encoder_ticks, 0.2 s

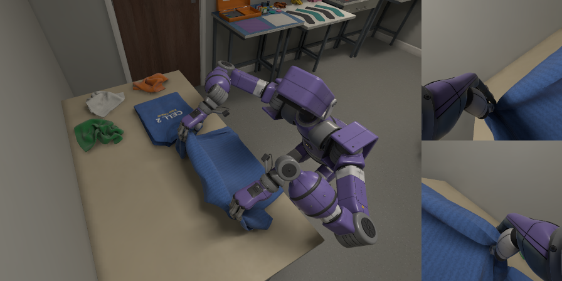R joints 145 60 -88 117 -117 70 -123, 598 -192 947, 26 2 -97, 96 9 26, 1, tips 10 46 121, 18 60 126, 4 64 127, -13 55 120. L joints 119 51 -53 117 52 -91 53, 598 185 953, 26 0 -97, -97 0 -26, 0, tips 11 -49 121, 19 -58 125, 3 -57 126, -12 -51 122. Torso joints 222. Base. Camera 870 471 1697, -34 -59 -73, -88 48 2
3703,2725,1052,3374,719,2847,650,1,10,46,121,18,60,126,4,64,127,-13,55,120,3403,2623,1439,3377,2640,1013,2655,0,11,-49,121,19,-58,125,3,-57,126,-12,-51,122,222,0,0,2048

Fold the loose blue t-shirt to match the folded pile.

3703,2725,1052,3375,719,2847,650,0,19,73,106,20,35,115,5,48,120,-12,54,120,3403,2623,1440,3377,2640,1014,2655,0,20,-74,105,20,-36,115,5,-46,120,-12,-51,122,223,4,1,2048
